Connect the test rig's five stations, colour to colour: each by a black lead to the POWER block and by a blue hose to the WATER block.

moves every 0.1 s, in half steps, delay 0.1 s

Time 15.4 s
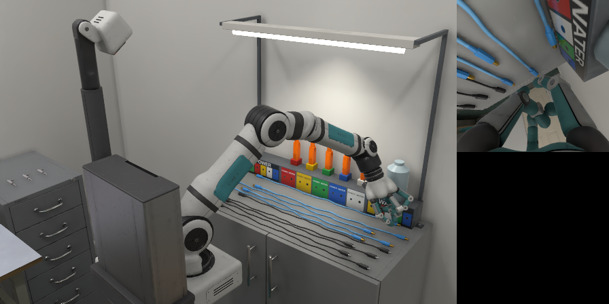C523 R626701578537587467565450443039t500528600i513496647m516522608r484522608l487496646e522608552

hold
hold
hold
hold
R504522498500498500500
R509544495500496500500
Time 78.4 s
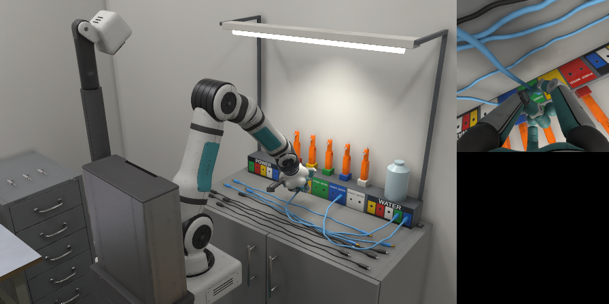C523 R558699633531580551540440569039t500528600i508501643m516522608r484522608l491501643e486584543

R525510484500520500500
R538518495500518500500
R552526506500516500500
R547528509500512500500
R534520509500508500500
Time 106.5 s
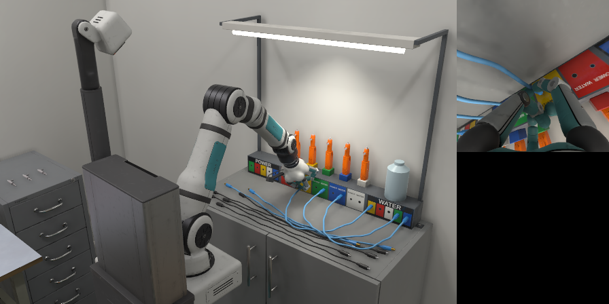C523 R561705648533587537558451565039t500528600i509500643m516522608r484522608l493501643e492592558

R508498509508500493500
R510498510508500493500
R511496512
R513496513
R511496514
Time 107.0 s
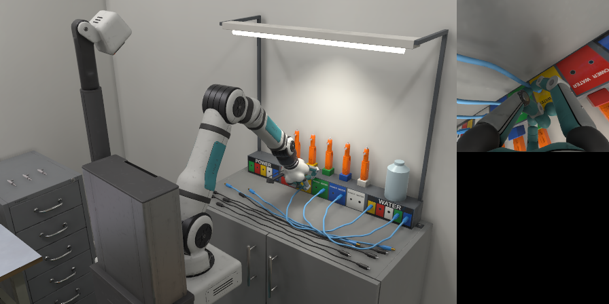C523 R563704650537584541556445562039t500528600i509496643m516522608r484522608l492497643e492592558

R513494516
R515494517
R518496519
R519494521
R518494519
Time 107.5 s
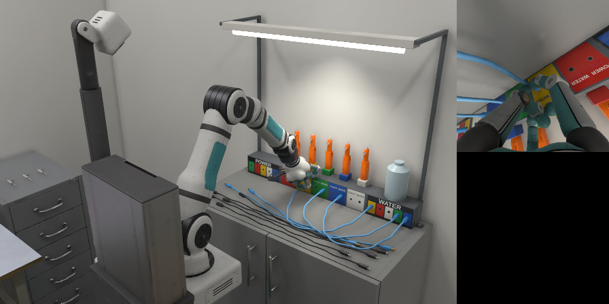C523 R564703651536584540556446563039t500528600i509492643m516522608r484522608l492492644e493593559

R518494519507500495500
R519494521509500492500
hold
hold
hold
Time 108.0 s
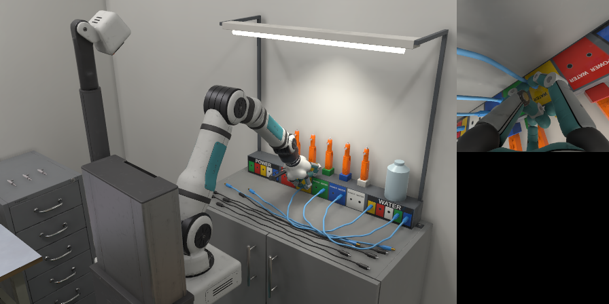C523 R565702652538583541555444562039t500528600i509486644m516522608r484522608l493487644e493593559

R516496518507500495500
R516498518
R510502510
R501508498
R493512492
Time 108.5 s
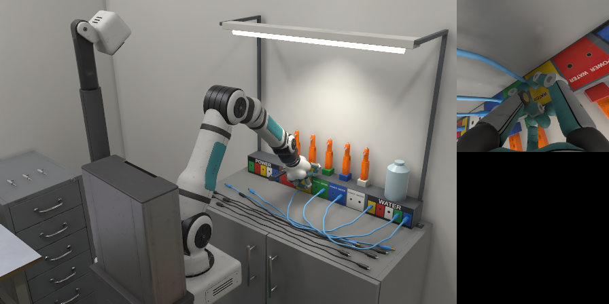C523 R565703652538582542555443561039t500528600i509488644m516522608r484522608l493488644e493593559

R492514488
R495510493
R498504496
hold
hold
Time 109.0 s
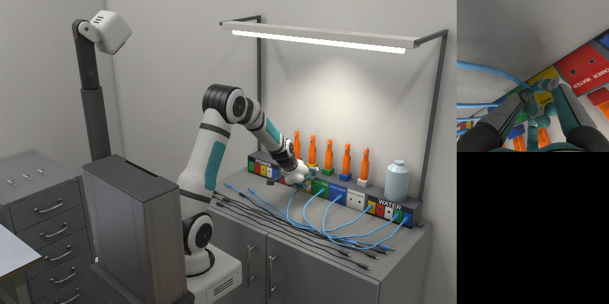C523 R563705650539581544554441560039t500528600i509500642m516522608r484522608l493500642e492592557

Ri511496500l488496501
Rl489496500
Ri511496500l489496500
Ri508497503l493497503
Ri499499504l500499504
Ri493500502l505500503
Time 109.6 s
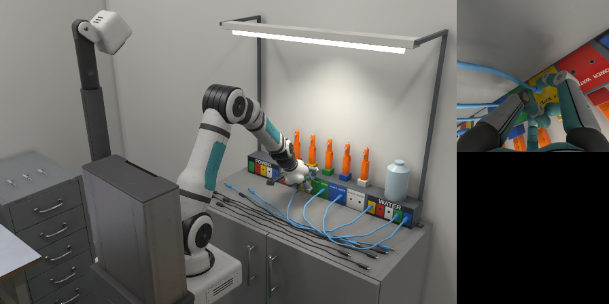C523 R563705650539581544554441560039t500528600i521496643m516522608r484522608l481496643e492592557

Ri492501502l505500502
Ri495500501
hold
hold
R495480491497500503500
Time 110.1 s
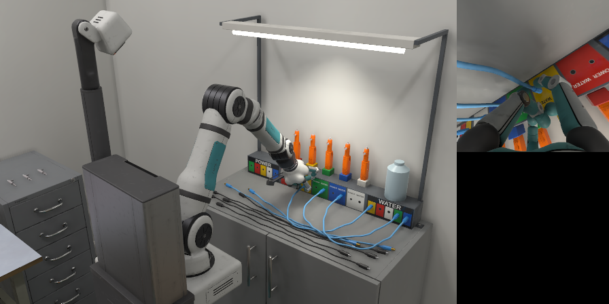C523 R563705650539581544554441560039t500528600i514496646m516522608r484522608l486496646e492592557

R492458478492502507500
R499454448488516511500
R513464418489530514500
R536478398492542509500
R557492392495552506500
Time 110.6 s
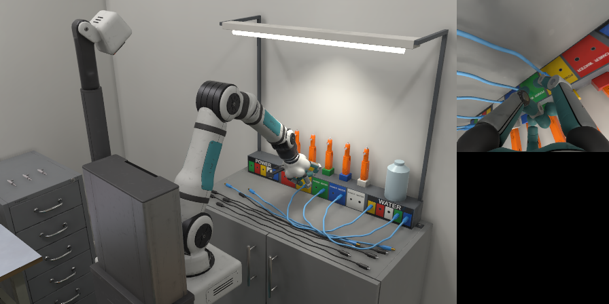C523 R563696639538586534565450557039t500528600i514495646m516522608r484522608l486496646e488587550

R571504393497558503500
R577510395498560499500
R579512396500560497500
R579512399500558497500
R580512398498558499500
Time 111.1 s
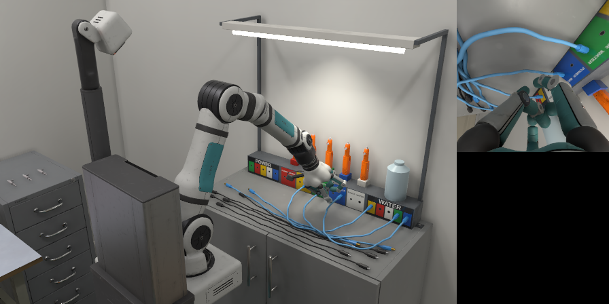C523 R584696606547588507587452511039t500528600i514495646m516522608r484522608l486496646e493586544

R580512398498560499500
R580512400498560496500
R578512404498556496500
R570512413498550499500
R559510427498542499500
